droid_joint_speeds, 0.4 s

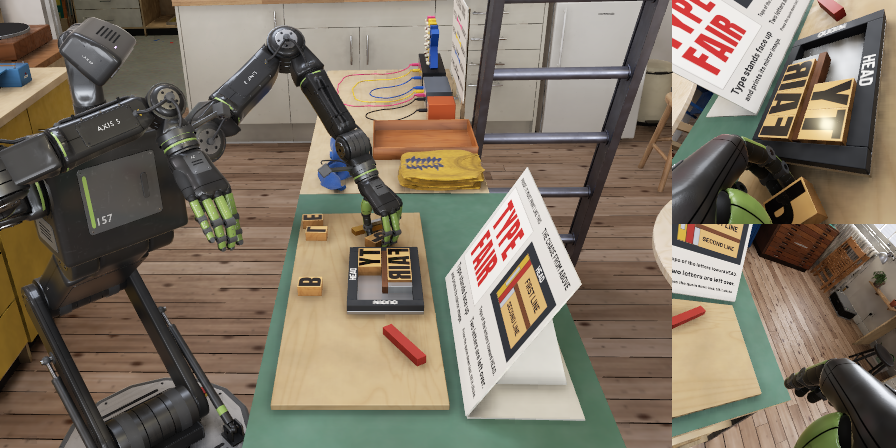R joints 119 14 -83 103 83 -97 88, 424 30 265, 0 0 -100, 100 0 0, 96, tips 15 -12 123, 21 106 124, 4 106 125, -13 107 122, -28 104 102. L joints 16 122 -51 118 101 -13 8, 342 491 33, 0 -1 -100, -100 0 0, 38, tips 16 -20 124, 24 -73 125, 6 -73 125, -10 -40 66, -22 -40 60. Torso joints 286. Base. Camera 1367 -485 828, -68 56 -47, 65 76 -3

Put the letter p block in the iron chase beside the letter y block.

[0.00, 0.00, 0.00, 0.00, 0.00, 0.00, 0.00, 0.00, 0.000, 0.000, 0.000, 0.000, 0.000, 0.000, 0.000, 0.000, 0.000, 0.000, 0.000, 0.000, 0.000, 0.000, 0.000, 0.00, 0.00, 0.00, 0.00, 0.00, 0.00, 0.00, 0.80, 0.000, -0.005, 0.000, 0.000, 0.004, 0.000, 0.000, 0.003, 0.000, 0.000, 0.000, 0.000, 0.000, 0.000, 0.000, 0.000, 0.000, 0.000, 0.000]
